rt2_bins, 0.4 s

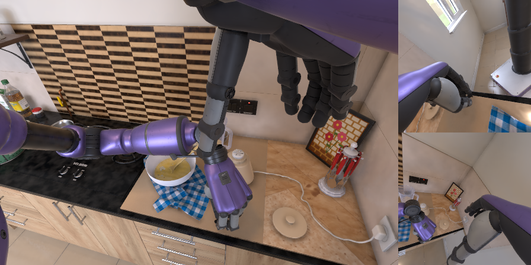R 553 99 598, 0 0 -100, 100 0 0, 168, tips 26 -19 216, 37 182 218, 7 183 219, -22 184 213, -49 181 180. L 576 228 65, 0 0 -100, 11 99 0, 7, tips 26 -62 218, 41 -95 219, 11 -95 220, -18 -75 98, -39 -73 89. Camera 330 -118 823, 36 70 -63, 87 -49 -5

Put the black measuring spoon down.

0 128 128 128 128 128 128 0 128 128 128 128 128 128 128 128 128 128 128 128 128 128 128 128 128 110 128 128 128 255 128 128 128 128 128 128 128 128 128 128 128 128 128 128 128
